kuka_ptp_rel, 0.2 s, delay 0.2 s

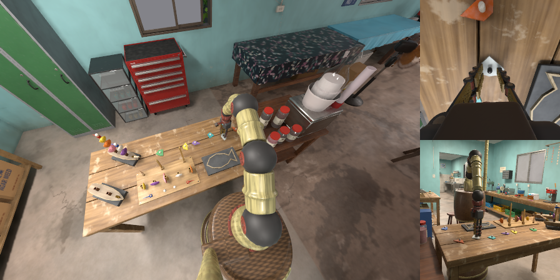R joints 9 54 23 65 0 38 67, 723 -106 37, 0 0 -100, -97 -24 0, 35. Torso joints 346. Base. Camera 52 174 1025, 54 -13 -83, -23 -97 0

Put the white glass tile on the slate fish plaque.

PTP_REL {A1 0.01, A2 0.09, A3 -0.03, A4 -0.08, A5 0.00, A6 0.03, A7 -0.01}
GRIP(0.0)
